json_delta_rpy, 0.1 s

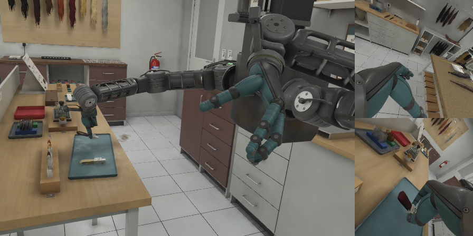R 589 -422 60, -18 1 -98, -6 -100 0, 13, tips 16 26 124, 15 64 125, 7 44 65, -10 42 57. L 453 456 380, 81 1 -59, 25 -91 33, 96, tips 15 12 123, 21 -106 124, 4 -106 125, -13 -107 122. Base. Camera 692 826 512, -37 -89 -28, -93 36 8

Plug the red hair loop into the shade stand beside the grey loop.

{"right": {"position": {"x": 8.6, "y": 6.8, "z": 5.8}, "rotation": {"roll": 0.0, "pitch": -4.2, "yaw": 0.0}, "grip": 0.00}}
